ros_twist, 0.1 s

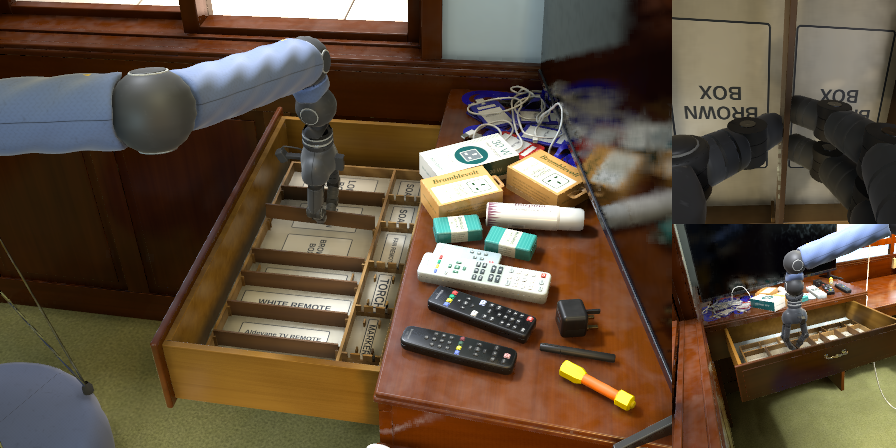R 855 -2 748, -2 9 -100, 33 94 8, 0, tips 0 -10 176, 15 9 178, -15 10 178. Base. Camera 808 -1457 1823, 4 79 -61, 99 -10 -7

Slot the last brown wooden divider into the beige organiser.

twist: {linear: {x: 0.009, y: -0.002, z: 0.001}, angular: {x: 0.00, y: 0.00, z: 0.00}}
gripper: {position: 0.000}
thumb: {thumb_x: 0.000, thumb_y: 0.000, thumb_z: 0.000}
index: {index_x: 0.000, index_y: 0.000, index_z: 0.000}
middle: {middle_x: 0.000, middle_y: 0.000, middle_z: 0.000}
cmd_vel: {linear: {x: 0.000, y: 0.000}, angular: {z: 0.00}}
